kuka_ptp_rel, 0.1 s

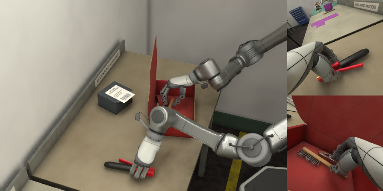R joints 33 24 -52 101 -2 -71 72, 671 -53 847, 23 16 -96, 97 -6 23, 22, tips 15 32 134, 25 69 136, 6 72 136, -11 75 132. L joints 45 28 -42 68 13 -90 119, 778 323 822, 25 -10 -96, -18 -98 6, 26, tips 15 -27 134, 25 -70 135, 6 -69 135, -11 -68 132. Torso joints 744. Base. Camera 654 1302 1979, 8 -77 -63, -99 -11 1

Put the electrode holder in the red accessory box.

R: PTP_REL {A1 0.93, A2 1.54, A3 0.97, A4 2.65, A5 3.04, A6 -1.54, A7 -0.29}
R: GRIP(21.5)
R: SET_middle({middle_x 0.0, middle_y -1.1, middle_z -0.8})
R: SET_ring({ring_x 0.0, ring_y -2.1, ring_z -0.8})
L: PTP_REL {A1 0.03, A2 -0.01, A3 0.00, A4 0.03, A5 0.00, A6 -0.07, A7 -0.01}
L: GRIP(10.3)
